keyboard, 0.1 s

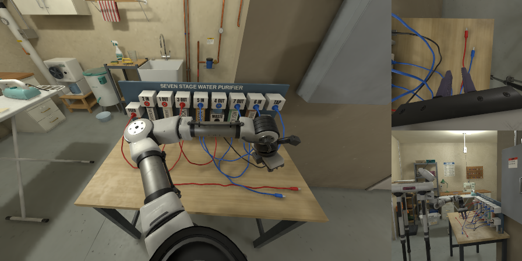R 285 441 304, 41 91 10, 23 0 -97, 23. Base. Camera 595, 0 65 76, 100 0 0

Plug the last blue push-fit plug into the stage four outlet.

> d12 f17 s10 e4
